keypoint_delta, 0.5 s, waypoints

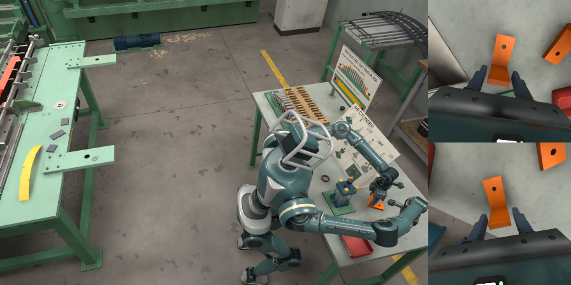R 879 1323 661, 1 100 0, 52 -1 86, 54. L 821 1324 821, 1 100 0, -34 0 -94, 54. Base. Camera 2229, -1 73 68, 100 1 0

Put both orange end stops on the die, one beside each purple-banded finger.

R500498500528500546472501453 L500499500519500551482500450 B500500500
